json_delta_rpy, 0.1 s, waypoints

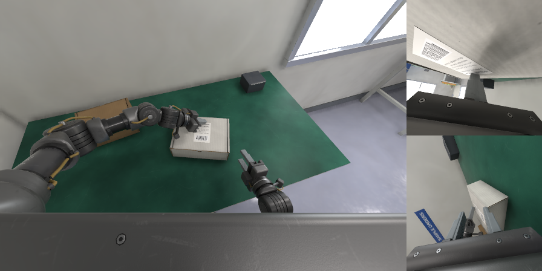R 383 -157 138, 91 27 -32, -34 3 -94, 40. L 590 -1 101, 40 -66 -64, 86 51 0, 0. Base. Head 0 57. Camera 119 0 710, 54 0 -84, 0 -100 0

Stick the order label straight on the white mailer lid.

{"right": {"position": {"x": 1.0, "y": 0.0, "z": -0.4}, "rotation": {"roll": 0.3, "pitch": -0.2, "yaw": 0.2}}, "left": {"position": {"x": -3.0, "y": 7.8, "z": 17.9}, "rotation": {"roll": 0.8, "pitch": 0.1, "yaw": 0.1}}, "base": {"forward": -0.1, "left": 0.0, "turn_left": 0.0}, "head": {"pan": 0.1, "tilt": 0.0}}
